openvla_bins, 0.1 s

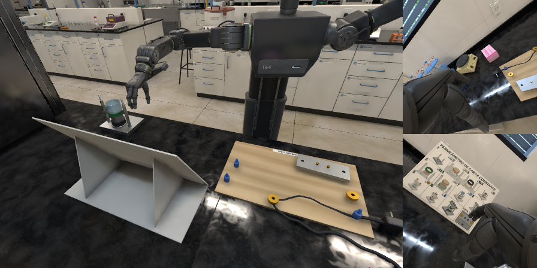R -231 -117 779, 3 94 35, -39 33 -86, 74, tips 13 -4 104, 20 83 105, 6 83 105, -9 34 55, -18 33 50. L 586 -169 489, 5 80 60, 10 -60 79, 81, tips 13 10 103, 18 -89 104, 3 -90 105, -11 -90 102, -24 -88 86. Base. Camera 1424, -5 -80 -60

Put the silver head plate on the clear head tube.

148 138 122 126 128 123 236 128 128 128 128 128 128 128 128 128 128 128 128 128 128 128 128 128 128 128 128 128 255 128 128 128 128 128 128 128 128 128 128 128 128 128 128 128 128 128 128
